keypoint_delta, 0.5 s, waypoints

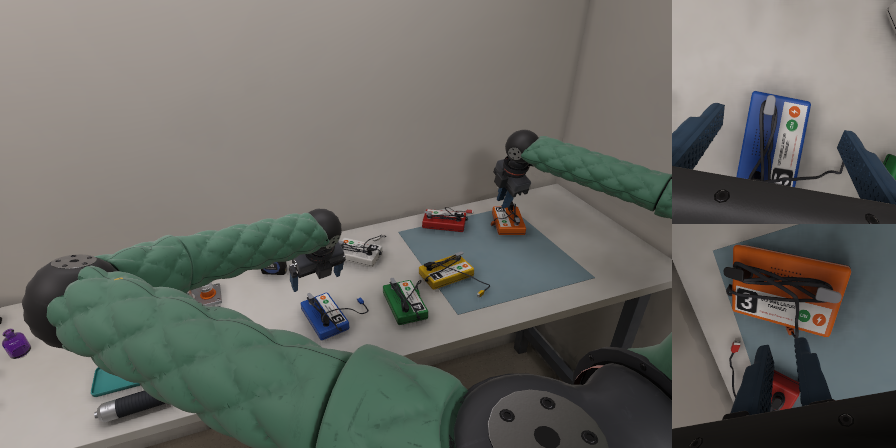R 444 740 1218, -5 96 28, 27 29 -92, 20. L -110 732 897, -16 92 35, 91 0 41, 102. Camera 845, -4 54 84, 100 8 0

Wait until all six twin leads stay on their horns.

R493483495513496508499498506 L500500500500499500500500500
